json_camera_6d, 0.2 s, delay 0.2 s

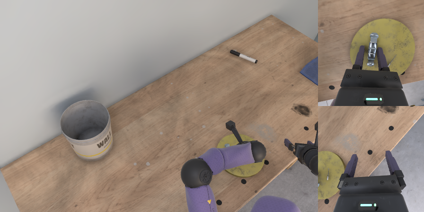R 491 131 1009, 8 -25 97, 99 9 -6, 68. L 262 168 1036, -16 17 97, 94 -26 20, 30. Camera 957, 0 -60 -80
{"right": {"position": [0.491, 0.131, 1.009], "rotation": [0.072, -0.965, -0.254, 0.994, 0.091, -0.063], "gripper": 0.068}, "left": {"position": [0.262, 0.168, 1.036], "rotation": [-0.286, -0.950, 0.123, 0.945, -0.258, 0.201], "gripper": 0.030}}

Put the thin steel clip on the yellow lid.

{"right": {"position": [0.489, 0.130, 1.010], "rotation": [0.072, -0.965, -0.254, 0.994, 0.091, -0.063], "gripper": 0.068}, "left": {"position": [0.262, 0.168, 1.037], "rotation": [-0.285, -0.950, 0.125, 0.945, -0.257, 0.202], "gripper": 0.033}}
